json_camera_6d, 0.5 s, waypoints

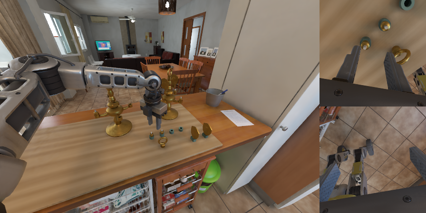R 386 136 183, 0 85 52, 94 18 -30, 110. L -25 83 492, 3 84 55, 78 33 -54, 38. Base. Head 20 31. Camera 428, 0 -85 -52
{"right": {"position": [0.386, 0.136, 0.183], "rotation": [0.350, -0.487, 0.800, 0.937, 0.182, -0.299], "gripper": 0.110}, "left": {"position": [-0.025, 0.083, 0.492], "rotation": [0.627, -0.439, 0.644, 0.779, 0.326, -0.536], "gripper": 0.038}, "base": [0.000, 0.000, 0.000], "head": [0.357, 0.546]}

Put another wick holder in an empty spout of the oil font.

{"right": {"position": [0.386, 0.136, 0.183], "rotation": [0.350, -0.487, 0.800, 0.937, 0.183, -0.299], "gripper": 0.110}, "left": {"position": [0.011, 0.085, 0.518], "rotation": [0.650, -0.395, 0.649, 0.760, 0.335, -0.557], "gripper": 0.038}, "base": [0.000, 0.000, 0.000], "head": [0.357, 0.546]}
